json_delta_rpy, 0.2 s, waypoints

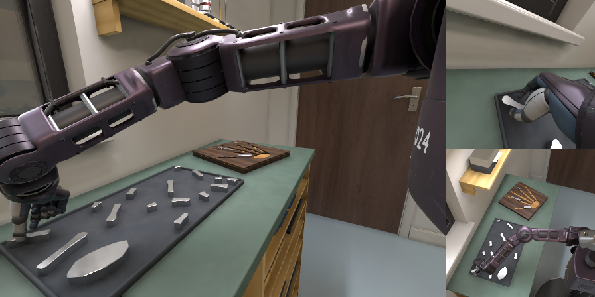R 651 28 33, 26 22 -94, 65 -76 0, 14, tips 13 20 104, 12 57 105, 6 36 62, -8 34 55, -17 33 50. Base. Camera 202 182 260, 40 -88 -26, -91 -40 -2

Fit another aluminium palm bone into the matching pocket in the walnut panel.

{"arm": {"position": {"x": 0.0, "y": 0.0, "z": -8.0}, "rotation": {"roll": 0.0, "pitch": 0.1, "yaw": -0.3}, "grip": 0.13, "thumb": {"thumb_x": 0.0, "thumb_y": 3.7, "thumb_z": 0.0}, "index": {"index_x": 0.0, "index_y": -4.1, "index_z": -0.7}, "middle": {"middle_x": 0.0, "middle_y": 0.1, "middle_z": 0.2}, "little": {"little_x": -0.3, "little_y": 0.5, "little_z": -0.5}}, "base": {"forward": 0.1, "left": 0.1, "turn_left": 0.0}}
